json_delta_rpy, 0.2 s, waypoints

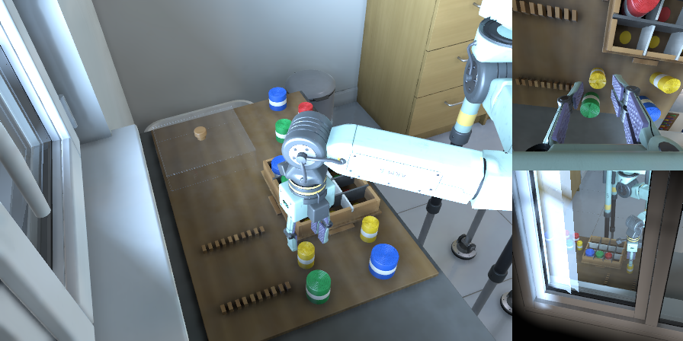R 720 98 104, 0 0 -100, -100 -9 0, 48. Base. Camera 950 540 781, -22 -68 -70, -93 37 -7

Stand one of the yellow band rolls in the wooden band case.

{"arm": {"position": {"x": 0.6, "y": -1.3, "z": -18.0}}, "base": {"forward": -0.2, "left": 0.1, "turn_left": 0.0}}
